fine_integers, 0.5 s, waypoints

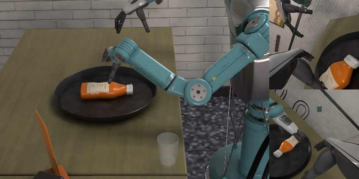R 564 1 986, 0 0 -100, 100 0 0, 96, tips 15 -12 123, 21 106 124, 4 106 125. L 658 137 878, 40 -21 -89, -17 94 -30, 96, tips 15 12 123, 21 -106 124, 4 -106 125. Camera 483 1670 1681, 4 -86 -50, -100 -3 -3
56407,62,98573,22212,22205,2,9600,1502,-1200,12308,2122,10562,12426,404,10631,12533,65837,13708,87837,-3150,27137,-3707,9600,1514,1199,12309,2120,-10566,12424,411,-10620,12530

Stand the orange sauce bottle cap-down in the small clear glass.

56398,58,98575,22215,22213,2,9600,1500,-1198,12309,2123,10560,12426,403,10630,12534,67779,12748,84779,-620,28618,109,9600,1512,1197,12310,2121,-10416,12474,411,-10520,12530
